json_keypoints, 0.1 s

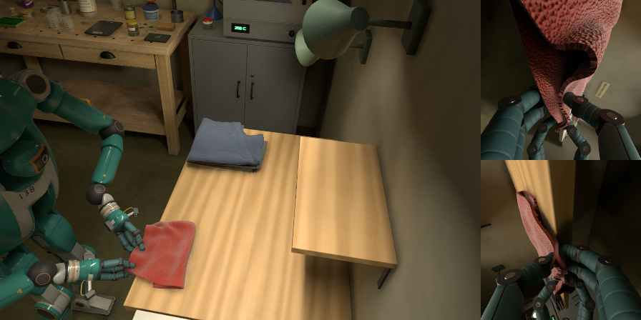R 442 -93 807, 78 49 -39, -44 0 -90, 2, tips 0 -10 144, 12 9 145, -12 11 145. L 444 -21 805, 79 -48 -39, 44 -1 90, 6, tips 0 11 145, 12 -12 146, -12 -12 147. Base. Camera 865 -614 1783, -13 74 -66, 98 20 3
{"right": {"points": [348.6, -152.3, 853.7, 447.1, -93.3, 817.0, 437.2, -93.4, 797.0], "thumb": [0.0, -9.7, 143.6], "index": [11.5, 8.8, 145.2], "middle": [-11.5, 10.6, 145.4]}, "left": {"points": [349.8, 35.8, 852.7, 449.8, -21.6, 817.1, 438.3, -21.2, 793.7], "thumb": [0.0, 10.9, 144.6], "index": [11.5, -12.5, 146.4], "middle": [-11.5, -12.0, 146.5]}, "base": [0.0, 0.0, 0.000]}

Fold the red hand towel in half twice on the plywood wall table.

{"right": {"points": [348.6, -152.3, 853.6, 446.6, -93.3, 815.8, 437.7, -93.3, 797.9], "thumb": [0.0, 14.8, 128.8], "index": [11.5, -10.5, 135.3], "middle": [-11.5, -9.0, 135.8]}, "left": {"points": [350.3, 44.8, 852.7, 450.1, -12.6, 816.8, 438.9, -12.2, 794.0], "thumb": [0.0, 11.0, 144.7], "index": [11.5, -12.2, 146.4], "middle": [-11.5, -11.2, 146.3]}}
